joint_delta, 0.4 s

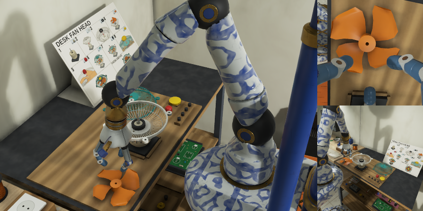R joints 6 19 31 124 -17 35 57, 424 144 112, 9 4 -99, 93 -36 7, 53, tips 0 -35 146, 30 17 147, -30 17 147. Torso joints 557. Base. Camera -107 801 960, 39 -69 -61, -88 -47 -4

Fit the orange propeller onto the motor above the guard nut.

R467587486459458524475501t500501500i500499500m500501500 B500500500
